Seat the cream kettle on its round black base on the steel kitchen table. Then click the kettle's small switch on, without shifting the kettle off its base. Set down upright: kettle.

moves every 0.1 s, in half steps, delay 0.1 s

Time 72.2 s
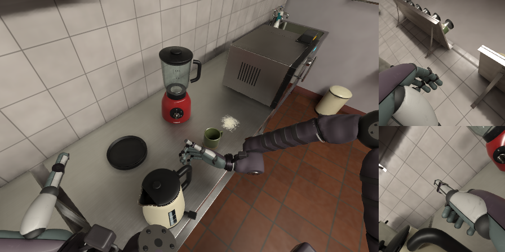C547 R504643328415506447447500585000t572609589i522580619m505584627r487578621l469568603e619574318 L436565284451491587583525550114t515524637i521391641m504391641r487390636l472389618e523548174

R485504454
R495500457
R501500461
R504498472
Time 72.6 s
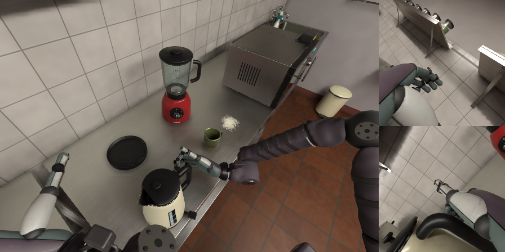C547 R501644321415501447447500585000t572609589i522580619m505584627r487578621l469568603e616577320 L436565284451491587583525550114t515524637i521391641m504391641r487390636l472389618e523548174

hold
R501498493
Ri499482488m500480488r501481488l502485489
Ri499471473m500467471r501469471l503477475
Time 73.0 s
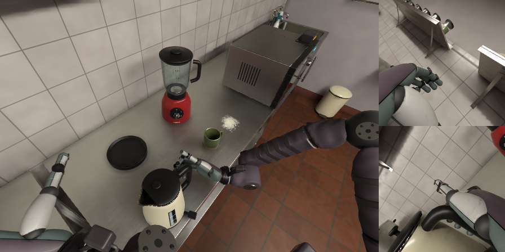C547 R501644318415500447447500585000t572609589i522580619m505584627r487578621l469568603e615576320 L436565284451491587583525550114t515524637i521391641m504391641r487390636l472389618e523548174

Ri500474472m500471469r501473470l502481479
Ri501483474m502480471r500482472l500506505
Ri501499499m500499498r500499499l500499499
Rt499500500i500499498m500499498r500499498l500499498 L504498498
